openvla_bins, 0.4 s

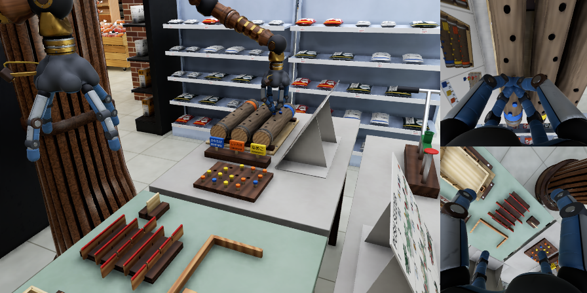R -319 -27 763, 2 91 41, 48 -37 79, 195, tips 0 -110 179, 109 0 179, 0 109 179, -109 0 179. L 249 -176 1553, 2 91 41, -95 14 -27, 3, tips 0 11 177, 11 0 176, 0 -11 176, -12 0 176. Base. Camera 621, -2 -91 -41

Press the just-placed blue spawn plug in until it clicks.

128 128 128 128 128 128 255 128 128 128 128 128 128 128 128 128 128 128 128 128 129 128 128 128 128 0 128 131 133 135 128 135 128 121 135 121 128 135 128 128 128
